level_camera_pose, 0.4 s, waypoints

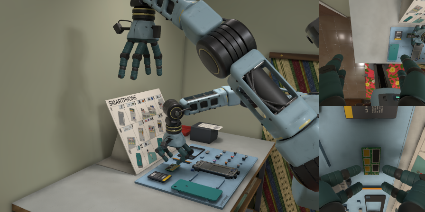R 82 465 1156, 9 99 15, -88 1 48, 35, tips 19 -25 110, 19 25 110, -19 25 110, -19 -25 110. L -43 87 841, 0 100 0, 48 0 88, 112, tips 19 66 131, 19 -66 131, -19 -66 131, -19 66 131. Base. Camera 497, 1 21 98, 100 -5 0
R521616539509599515412501548035t500500500i500500500m500500500r500500500 L489522460500600500548500588112t500500500i500500500m500500500r500500500 B500500500

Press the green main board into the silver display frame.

R521621540508599515412500548035
